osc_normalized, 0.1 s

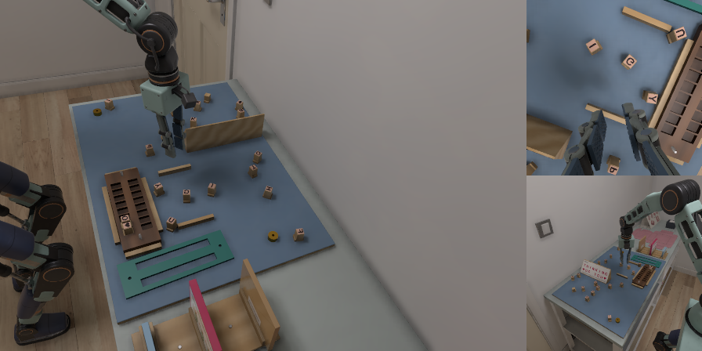R 525 -253 137, 4 -7 -100, -80 -59 1, 25. Base. Camera 360 -949 781, 37 59 -72, 90 -43 11

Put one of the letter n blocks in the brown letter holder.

[0.127, 0.092, 0.003, -0.017, -0.017, 0.144, 0.64, 0.000, 0.000, 0.000]
